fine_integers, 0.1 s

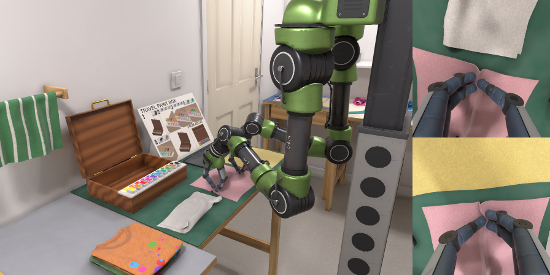R 428 -118 17, 0 0 -100, -100 5 0, 0, tips 0 -1 143, 12 15 146, -12 15 145. L 439 70 17, 0 0 -100, 99 11 0, 1, tips 0 1 144, 12 -18 147, -12 -14 146. Base. Camera -168 1040 640, 52 -78 -34, -84 -55 -2
42761,-11774,1692,21647,-22741,20,0,0,-58,14323,1151,1520,14616,-1152,1547,14547,43935,7006,1738,20933,23423,23,56,0,147,14396,1152,-1808,14651,-1152,-1430,14556,0,0,0

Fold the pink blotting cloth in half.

42863,-11779,1436,21686,-22755,41,0,0,2192,12756,1151,-851,13595,-1151,-465,13731,43963,7022,1539,20934,23408,17,0,0,-2179,12731,1151,609,13602,-1151,653,13629,-12,1,-1
